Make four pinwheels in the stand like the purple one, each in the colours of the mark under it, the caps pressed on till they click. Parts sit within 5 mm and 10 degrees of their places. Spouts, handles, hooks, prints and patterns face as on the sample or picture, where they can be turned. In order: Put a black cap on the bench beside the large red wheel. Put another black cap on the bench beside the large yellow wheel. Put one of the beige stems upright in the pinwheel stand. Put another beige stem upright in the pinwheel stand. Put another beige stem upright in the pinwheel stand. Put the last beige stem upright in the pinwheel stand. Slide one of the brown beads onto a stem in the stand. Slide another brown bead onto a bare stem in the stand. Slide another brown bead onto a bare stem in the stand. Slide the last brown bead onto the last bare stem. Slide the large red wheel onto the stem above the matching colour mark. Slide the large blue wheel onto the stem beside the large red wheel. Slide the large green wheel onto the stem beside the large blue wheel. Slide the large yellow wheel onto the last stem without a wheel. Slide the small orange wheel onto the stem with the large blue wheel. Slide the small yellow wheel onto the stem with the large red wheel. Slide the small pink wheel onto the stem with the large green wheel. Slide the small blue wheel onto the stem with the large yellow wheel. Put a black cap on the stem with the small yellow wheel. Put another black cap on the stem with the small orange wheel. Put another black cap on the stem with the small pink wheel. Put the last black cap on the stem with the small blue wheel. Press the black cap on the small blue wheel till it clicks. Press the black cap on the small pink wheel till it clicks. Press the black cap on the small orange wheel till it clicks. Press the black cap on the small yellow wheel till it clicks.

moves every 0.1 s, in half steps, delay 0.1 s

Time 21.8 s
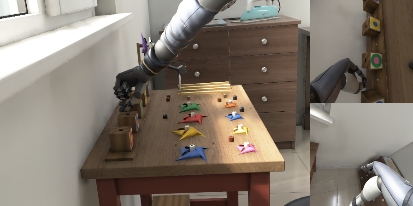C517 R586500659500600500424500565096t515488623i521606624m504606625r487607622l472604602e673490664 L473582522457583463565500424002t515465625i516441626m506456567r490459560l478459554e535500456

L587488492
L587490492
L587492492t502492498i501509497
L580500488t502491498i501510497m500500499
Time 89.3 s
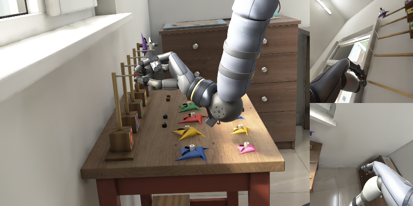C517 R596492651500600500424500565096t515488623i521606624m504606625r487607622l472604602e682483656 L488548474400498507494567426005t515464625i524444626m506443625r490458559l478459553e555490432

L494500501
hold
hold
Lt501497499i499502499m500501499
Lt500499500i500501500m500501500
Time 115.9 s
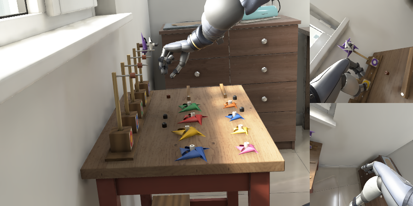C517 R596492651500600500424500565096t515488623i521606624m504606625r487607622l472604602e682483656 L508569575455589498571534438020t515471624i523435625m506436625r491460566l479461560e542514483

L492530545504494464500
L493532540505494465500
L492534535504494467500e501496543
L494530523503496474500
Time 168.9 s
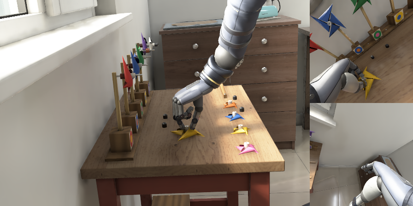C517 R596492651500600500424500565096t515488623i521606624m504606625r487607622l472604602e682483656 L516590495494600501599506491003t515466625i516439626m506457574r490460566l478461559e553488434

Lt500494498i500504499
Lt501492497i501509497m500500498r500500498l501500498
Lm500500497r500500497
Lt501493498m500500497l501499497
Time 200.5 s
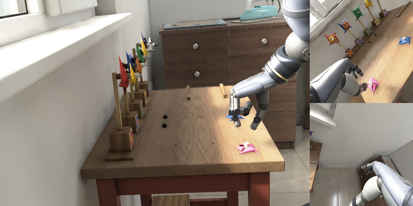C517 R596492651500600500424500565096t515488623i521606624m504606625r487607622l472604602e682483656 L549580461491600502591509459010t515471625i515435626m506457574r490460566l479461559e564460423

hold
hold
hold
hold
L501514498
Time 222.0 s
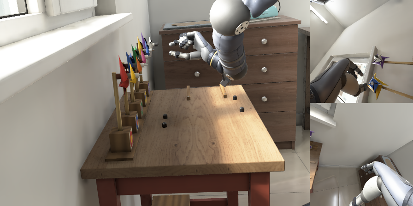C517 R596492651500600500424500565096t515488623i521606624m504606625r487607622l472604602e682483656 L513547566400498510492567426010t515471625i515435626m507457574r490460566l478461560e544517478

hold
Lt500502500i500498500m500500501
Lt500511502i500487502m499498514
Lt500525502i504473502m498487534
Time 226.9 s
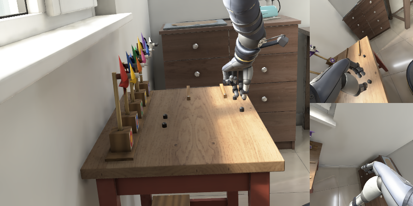C517 R596492651500600500424500565096t515488623i521606624m504606625r487607622l472604602e682483656 L562583534499600500518501402020t515471624i523436625m506436626r490460566l479461559e544491447

hold
L500500500
L500502500
L500514500
L500526500
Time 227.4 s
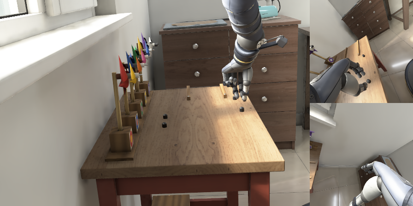C517 R596492651500600500424500565096t515488623i521606624m504606625r487607622l472604602e682483656 L562584534500600500518500402020t515471624i523436625m506435626r490460566l479461559e544491447

L500534500
L500536500
L500530500
L502522501
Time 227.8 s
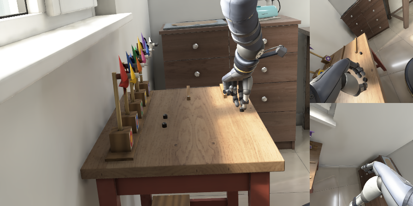C517 R596492651500600500424500565096t515488623i521606624m504606625r487607622l472604602e682483656 L562591534500600500518500402020t515471624i523436625m506435626r490460566l479461559e544495449

L500512500
hold
hold
Lt500496500i500503500m500505500
Lt500495500i500504500
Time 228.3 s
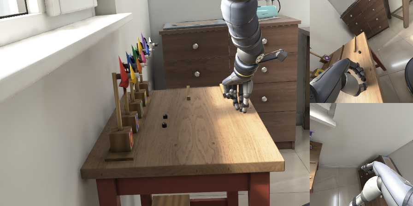C517 R596492651500600500424500565096t515488623i521606624m504606625r487607622l472604602e682483656 L562593534500600500518500402020t515471624i523436625m506436625r490460566l479461559e544497450

Lt500495500m500506500
Lt500494500i500504501m500506500
Lt500494500i500504501m500506500
Lt500494500i500505500m500506500
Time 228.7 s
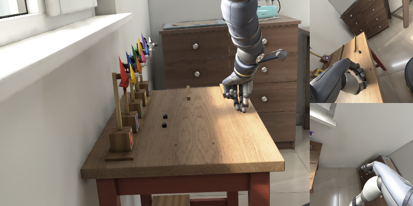C517 R596492651500600500424500565096t515488623i521606624m504606625r487607622l472604602e682483656 L562593534500600500518500402011t515467625i523440625m506442626r490460566l479461559e544497450

Lt500498499i500507499m500501499
Lt500495498i500504499m500503498
Lt500490497i499504499m500504498r500500499l500500499
Lr500500497l501500497
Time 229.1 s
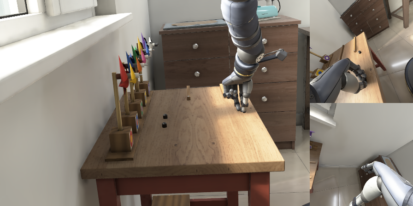C517 R596492651500600500424500565096t515488623i521606624m504606625r487607622l472604602e682483656 L562593534500600500518500402007t515467625i524444626m507445626r490460566l479461559e544497450

hold
L500502500r500500497
Lr500500497l500500498
hold
hold
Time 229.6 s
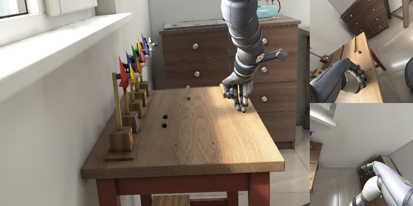C517 R596492651500600500424500565096t515488623i521606624m504606625r487607622l472604602e682483656 L562593534500600500518500402006t515466625i524444626m507445626r490460563l479461556e544497450

L501482498501498508500t501490497r500499498l500499499
L499460494503498521500
L487448481506496531500
L475446467506496534500
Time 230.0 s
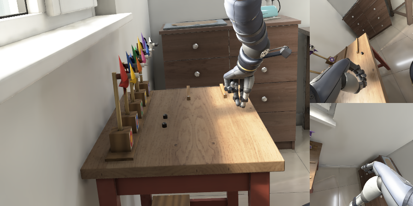C517 R596492652500600500424500565096t515488623i521606624m504606625r487607622l472604602e682483656 L562588533490599502519504402006t515465625i524443626m507445626r490459560l479460554e545496447

L466450456506496536500
L460454448507496539500
L455458445507496539500
L452462442506496536500
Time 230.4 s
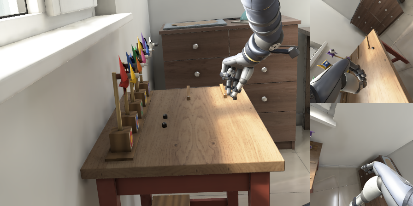C517 R596492651500600500424500565096t515488623i521606624m504606625r487607622l472604602e682483656 L554578525466594505520513403006t515465625i524443626m507445626r490459559l479460554e551489437

L449464440506496536500
L447464438508496538500
L446466437507496539500
L444468436505496538500
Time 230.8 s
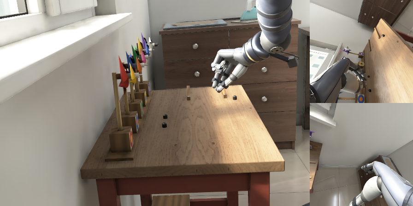C517 R596492651500600500424500565096t515488623i521606624m504606625r487607622l472604602e682483656 L540567510438578509518525405006t515465625i524443626m507445626r490459559l479460554e557480428

L443470434505496538500t502492498i499505498r500499499l500499499
L440470435507496539500
L441470436508496538500
L441470436506496536500
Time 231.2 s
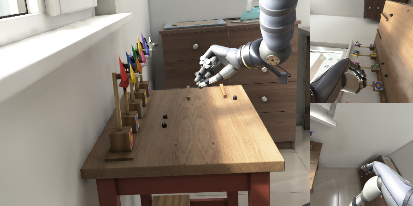C517 R596492651500600500424500565096t515488623i521606624m504606625r487607622l472604602e682483656 L528561498420559510513533406006t516465625i524443626m507445626r490458559l478459554e560473425

L440472438505496538500
L440472438507496539500
L439472442508496538500
L438474443506494536500
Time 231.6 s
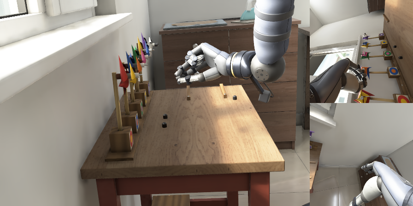C517 R596492651500600500424500565096t515488623i521606624m504606625r487607622l472604602e682483656 L513552482405530511503541409006t516465625i524443626m507445626r490458559l478459553e561472425

L440480453505494535500
L444486464505496532500
L456492482505496525500
L470498496503496515500
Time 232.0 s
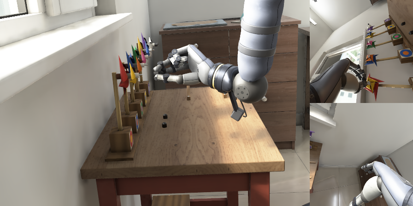C517 R596492651500600500424500565096t515488623i521606624m504606625r487607622l472604602e682483656 L500547473401505509495545411006t516465625i524443626m507445626r490458559l478459553e558477427

L483500502501498508500
hold
hold
hold
hold
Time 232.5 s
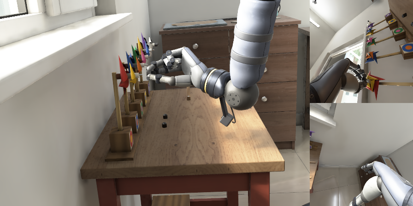C517 R596492651500600500424500565096t515488623i521606624m504606625r487607622l472604602e682483656 L496547473400500508493546411006t516465625i524443626m507445626r490458559l478459553e557481428

L493500499
L486500501500502500500
L485500503
L486500501t500491498m499504498
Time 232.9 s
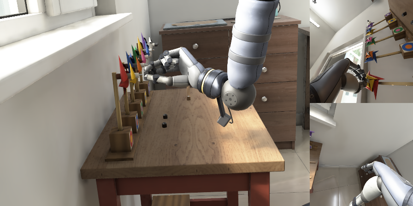C517 R596492651500600500424500565096t515488623i521606624m504606625r487607622l472604602e682483656 L494547473400500508493546411006t516465625i524443626m507445626r490458559l478459553e557481428

L487500500
L489498501
hold
hold
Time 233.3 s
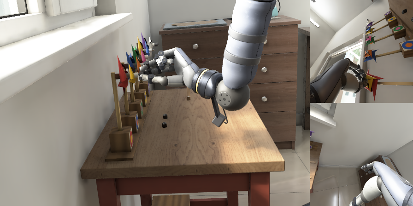C517 R596492651500600500424500565096t515488623i521606624m504606625r487607622l472604602e682483656 L492547473400500508492546411006t515465625i524443626m506445626r490458559l478459553e557482429

L500500500
hold
Lt500494498i499504499m500503499
Lt500498500i500501500m500501500
Lt500501500i500499500m500499500
Lt500502500i500498500m500498500
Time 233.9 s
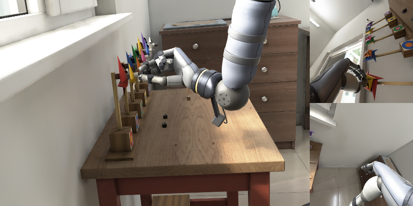C517 R596492651500600500424500565096t515488623i521606624m504606625r487607622l472604602e682483656 L492547473400500508493546411006t515466625i524443626m506445626r490458559l478459553e556482429

Lt500503500i500496500m500496500
Lt500504500i500495500m500495500
Lt500505499i500494499m500492499r500501503l500500502
Lt500503499r500502503
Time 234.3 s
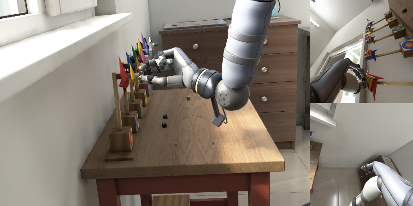C517 R596492651500600500424500565096t515488623i521606624m504606625r487607622l472604602e682483656 L492547473400500508493546411013t515469626i524439626m506441626r490458559l478459553e556482429

Lt500501499r500502504l501502503
Lm500499500r500501503l501502503
Lt500499500
Lr500500502l500500502
